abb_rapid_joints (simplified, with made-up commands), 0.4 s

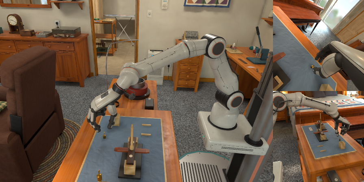R joints -22 26 85 -12 37 -6, 724 288 927, 0 1 -100, 94 34 0, 32, tips 21 40 177, 34 93 178, 9 93 178, -14 57 93, -30 56 84. Torso joints 404. Camera 497 995 1508, 9 -88 -47, -99 -11 2
MoveAbsJ [-22.0,25.8,84.7,-11.7,37.5,-6.0], v10, fine, tool0;
g_MoveTo 31.6;
Set_thumb [21.5,40.3,176.8];
Set_index [33.7,93.2,178.3];
Set_middle [8.9,93.2,177.9];
Set_ring [-14.0,57.2,93.5];
Set_little [-30.2,55.6,84.4];
Set_torso [403.8];

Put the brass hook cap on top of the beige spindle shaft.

MoveAbsJ [-21.9,27.4,87.1,-10.7,32.6,-5.1], v100, fine, tool0;
g_MoveTo 24.9;
Set_thumb [21.5,43.8,175.8];
Set_index [33.7,89.9,178.3];
Set_middle [8.9,90.8,176.9];
Set_ring [-14.1,57.3,93.0];
Set_little [-30.6,56.2,83.8];
